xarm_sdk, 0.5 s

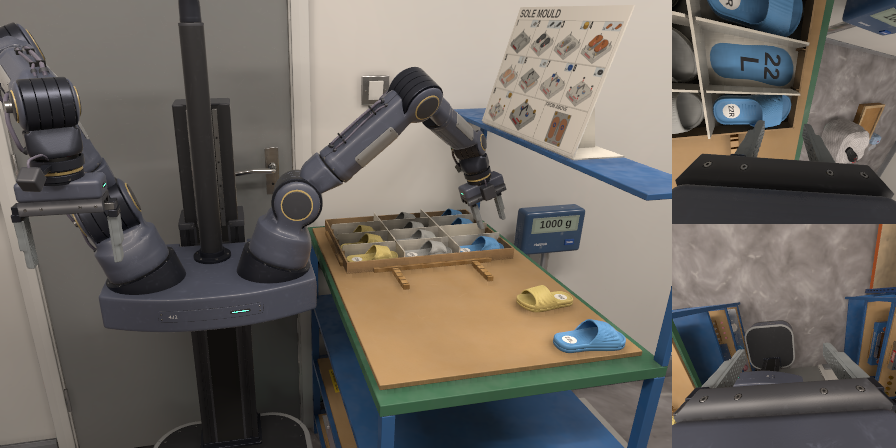R 411 -169 306, 0 0 -100, 0 -100 0, 110. L -79 745 115, 3 35 -94, -4 94 35, 54. Base. Camera 1205 80 642, -92 17 -36, 18 98 0
right.set_servo_cartesian([411.3, -169.3, 306.4, 179.9, 0.1, 0.0])
right.set_gripper_position(850)
left.set_servo_cartesian([-79.5, 745.2, 115.4, 159.4, 2.6, -178.3])
left.set_gripper_position(419)
base.move(0.0, 0.0, 0.0)

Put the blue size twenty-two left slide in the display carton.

right.set_servo_cartesian([411.4, -169.4, 306.4, 180.0, 0.1, 0.0])
left.set_servo_cartesian([50.0, 751.0, 115.2, 158.9, 5.4, -180.6])
